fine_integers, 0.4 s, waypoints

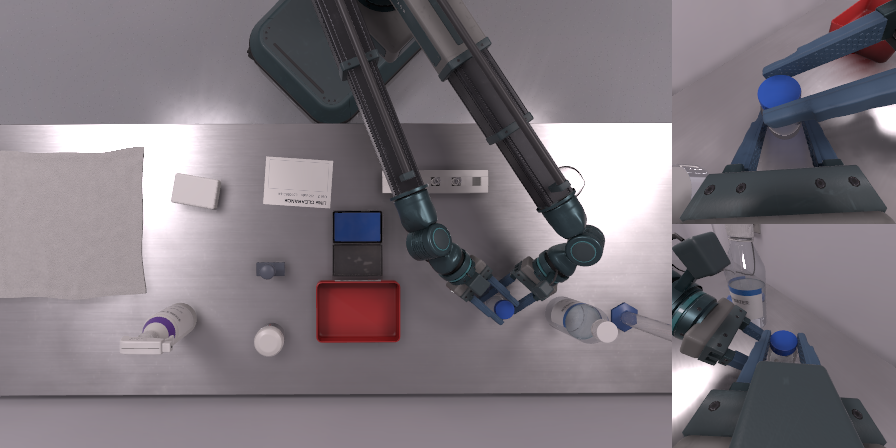R 370 836 80, -8 94 -34, 100 9 0, 38. L 376 836 18, 80 4 -60, 5 -100 0, 45. Camera 483 454 1108, 1 1 -100, -70 71 0
37018,83614,8010,-13848,-15068,-9679,3783,37592,83574,1848,-27897,-667,-14011,4519

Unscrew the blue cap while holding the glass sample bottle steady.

37237,83645,7991,-13185,-15474,-9245,4884,37627,83616,1741,-27901,-629,-14053,1924
